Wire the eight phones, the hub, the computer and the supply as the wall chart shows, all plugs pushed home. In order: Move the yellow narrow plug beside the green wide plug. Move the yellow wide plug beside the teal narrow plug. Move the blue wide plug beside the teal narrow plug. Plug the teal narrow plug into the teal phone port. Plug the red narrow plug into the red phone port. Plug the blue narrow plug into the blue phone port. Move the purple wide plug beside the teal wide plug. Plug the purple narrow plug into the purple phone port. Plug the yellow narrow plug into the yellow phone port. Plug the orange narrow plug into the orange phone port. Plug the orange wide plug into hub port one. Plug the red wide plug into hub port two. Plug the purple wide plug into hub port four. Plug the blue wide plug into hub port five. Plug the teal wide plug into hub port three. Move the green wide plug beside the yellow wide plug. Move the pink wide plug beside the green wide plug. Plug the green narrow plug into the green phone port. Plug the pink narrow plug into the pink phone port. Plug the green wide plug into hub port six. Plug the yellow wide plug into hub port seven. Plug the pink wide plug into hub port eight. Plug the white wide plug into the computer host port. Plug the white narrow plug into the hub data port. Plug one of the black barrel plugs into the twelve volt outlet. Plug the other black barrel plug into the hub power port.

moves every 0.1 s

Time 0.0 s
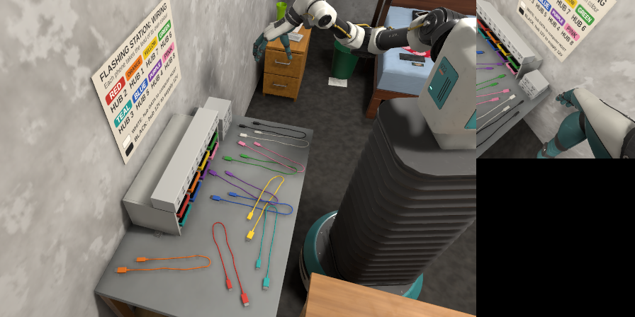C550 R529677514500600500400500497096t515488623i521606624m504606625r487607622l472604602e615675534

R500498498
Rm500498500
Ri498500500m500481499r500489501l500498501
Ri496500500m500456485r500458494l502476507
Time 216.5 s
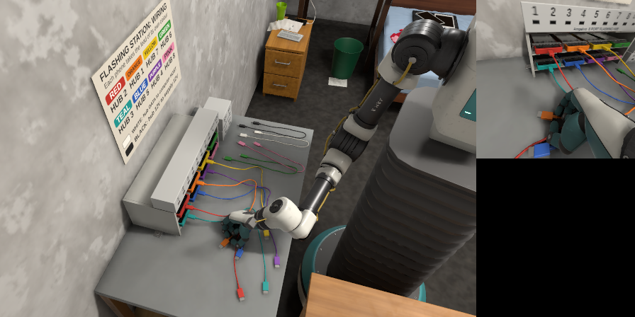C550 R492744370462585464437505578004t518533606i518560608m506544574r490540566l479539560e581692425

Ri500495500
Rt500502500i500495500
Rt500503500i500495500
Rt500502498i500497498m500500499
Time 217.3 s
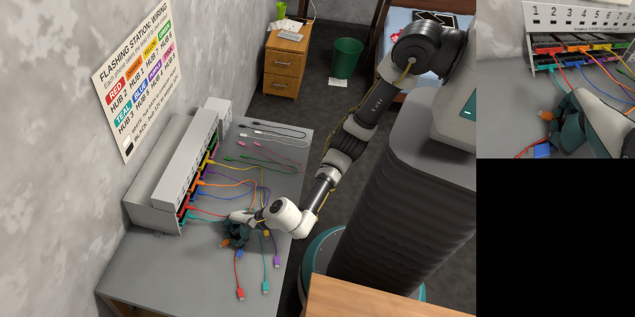C550 R492744370462585464437505578000t518535607i519555608m506544571r491540564l479539557e581692425

Rt502521486i504482487m500500497l500500498
Ri504481487m500500497r500500497l500500498
Rm500500497r499500497l500500498
R501500498
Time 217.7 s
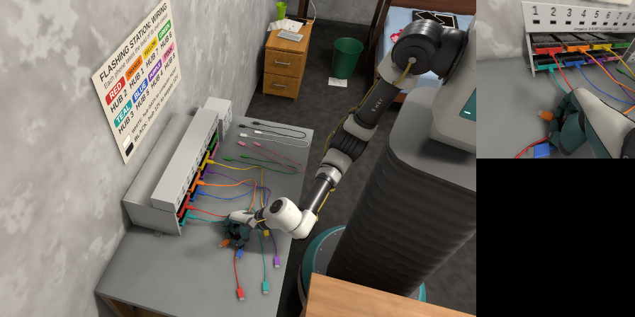C550 R492744370462585464437505578000t519535607i519555608m506544567r490540560l479539555e582692425

R501496498m500500497r500501497l500501498
R501490498
R501480499t502521487i504482488m500500497r500501498l500501498
R501469500500501501500t501516490i503486491r500501498l500501498
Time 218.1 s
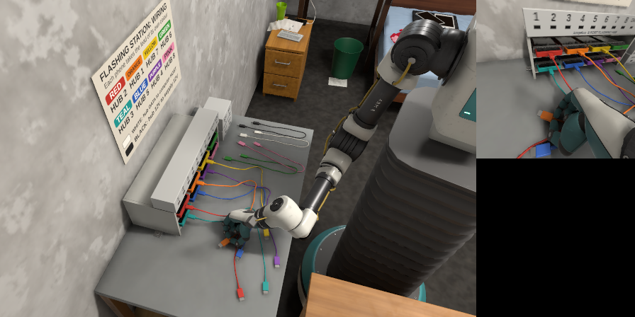C550 R492741370462585463437505578000t519535608i519554609m506544564r490541558l479540552e581692425

R500459500500503501500t500512493i502489494m500501498
R500453500501506500500t500512493i502488493r499501499l500501499
R497453499501512499500t501512493i502489493r499501499
R493457499502518499500t501514492i501487491r499502499
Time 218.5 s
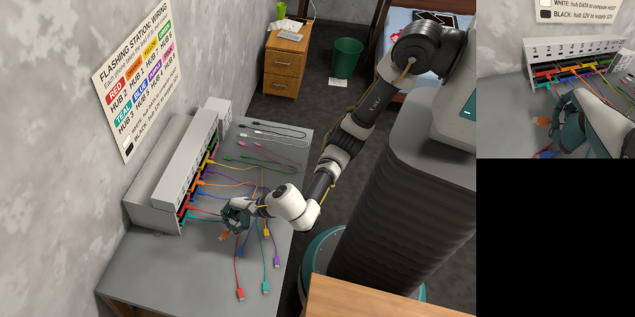C550 R491723370459585468445505583000t518540605i521550607m506545562r490542556l478542551e578691424

R489467500502523499500t502515492i502487491r500501500
R487479501502525499500t503516490i503485489
R489487501502522499500t504518488i504483487
R494493500
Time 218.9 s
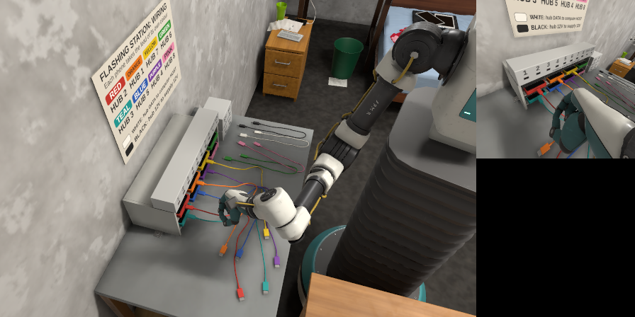C550 R486713371452586484475503597000t517541605i520550607m506545562r490543556l478542551e570687411

hold
hold
Rt503517489i503485488r500501499
Rt503512492i503490491m500500501r500500501
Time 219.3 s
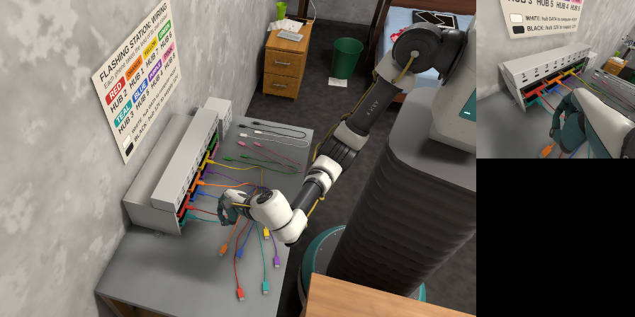C550 R485713372452586486477503597000t517541605i520550607m506545562r490543556l478542551e569686409

Rt501501498i500502497m500498504r500500503l500499501
Rt501489501i499514500m500499506r500499506l501497506
Rt500486501i498516501m500499510r500498505l501498508
Rt500488502r500499504
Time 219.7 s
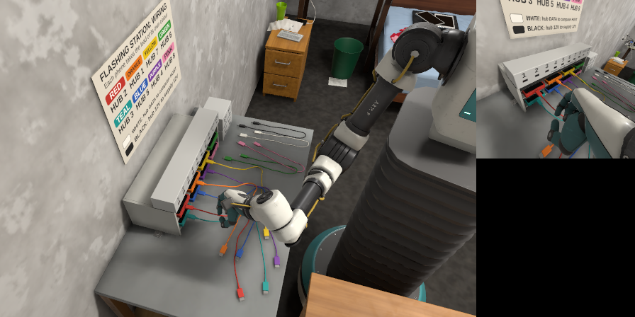C550 R485713371452586486477503597005t518532605i518562607m506543569r490542561l479539556e569686409

Ri499505501m500500505l500500503
Rt500499501r500500502
Ri500499500r500500502l500500501
hold
Rr500499501
Rt500501500r500499501
Ri500499500
Rr500500501
hold
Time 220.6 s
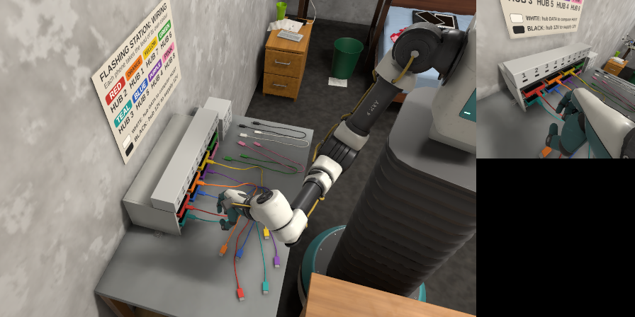C550 R485713371452586486477503597011t517529607i518565608m506543574r490541566l478539560e569686409

hold
hold
hold
R502498501
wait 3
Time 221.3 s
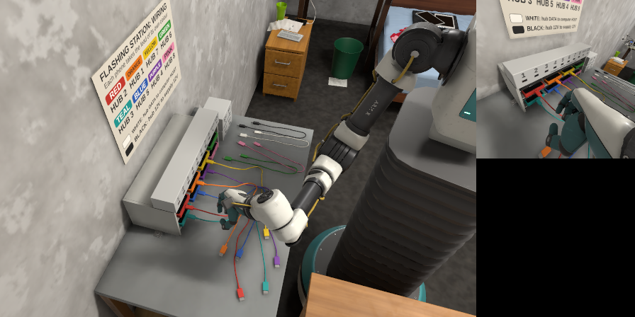C550 R486713372452586486477503597011t517529607i518565608m506543574r490541566l478539560e570686410

R502502501500495500500
R503508501500489500500
R505514502499481500500
R506518502499475500500
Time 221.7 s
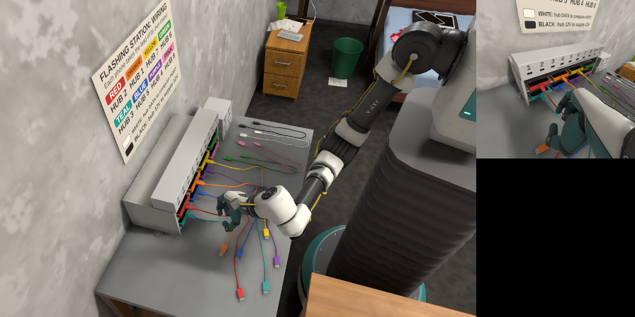C550 R487718372456586476458504591011t517529607i518565608m506543574r490541566l478539560e572688416

R507520502499472501500
R507521501499472501500
R507522501499471500500
R507521501499471500500
